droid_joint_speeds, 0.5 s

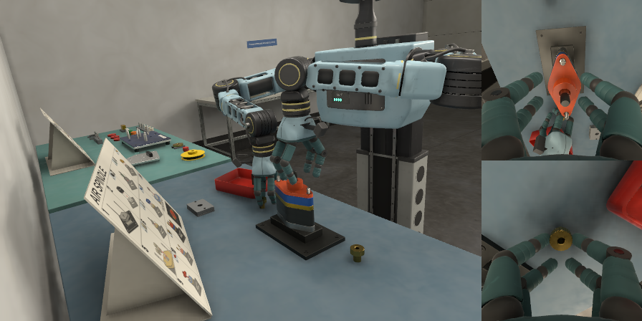R joints 82 33 -97 106 80 -81 -143, 423 -81 890, 0 0 -100, -79 -61 0, 23, tips 19 -20 130, 19 19 130, -19 12 128, -19 -14 128. L joints 91 32 -83 96 -89 97 52, 477 95 1022, 0 0 -100, 98 -21 0, 46, tips 19 31 131, 19 -32 131, -19 -34 131, -19 31 131. Torso joints 710. Base. Camera 1025 597 1297, -58 -76 -30, -77 63 -11

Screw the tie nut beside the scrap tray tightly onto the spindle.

[0.24, 0.04, 0.20, 0.09, 0.29, -0.26, 0.01, 0.93, 0.000, 0.007, -0.001, 0.000, -0.008, -0.001, 0.000, -0.003, 0.000, 0.000, 0.005, 0.000, -0.12, 0.62, 0.03, 0.28, -0.06, -0.04, -1.41, 0.67, 0.000, -0.008, 0.000, 0.000, 0.009, 0.000, 0.000, 0.009, 0.000, 0.000, -0.009, 0.000, 0.000, 0.000, 0.000, 0.000]
